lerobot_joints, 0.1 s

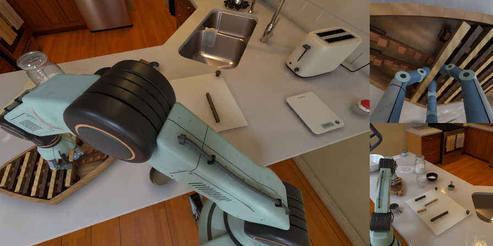R joints -56 41 75 0 48 -33, 332 553 52, 2 22 -98, 4 97 22, 24, tips 0 -12 147, 20 13 147, -20 13 147. Torso joints 276. Base. Camera 37 190 596, 49 -15 -86, -30 -96 0
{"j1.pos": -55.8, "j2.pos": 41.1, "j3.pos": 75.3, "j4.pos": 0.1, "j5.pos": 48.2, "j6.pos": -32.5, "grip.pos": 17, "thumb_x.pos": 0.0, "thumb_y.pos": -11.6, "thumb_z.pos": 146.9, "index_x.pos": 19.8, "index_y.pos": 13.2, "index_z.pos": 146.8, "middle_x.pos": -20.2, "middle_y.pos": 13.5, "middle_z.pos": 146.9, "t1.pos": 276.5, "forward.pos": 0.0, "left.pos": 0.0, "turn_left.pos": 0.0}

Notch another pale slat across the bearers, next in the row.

{"j1.pos": -55.8, "j2.pos": 41.4, "j3.pos": 75.3, "j4.pos": 0.1, "j5.pos": 47.9, "j6.pos": -32.5, "grip.pos": 6, "thumb_x.pos": 0.0, "thumb_y.pos": 0.5, "thumb_z.pos": 140.6, "index_x.pos": 15.3, "index_y.pos": 5.6, "index_z.pos": 144.2, "middle_x.pos": -16.3, "middle_y.pos": 4.9, "middle_z.pos": 144.4, "t1.pos": 276.5, "forward.pos": 0.0, "left.pos": 0.0, "turn_left.pos": 0.0}
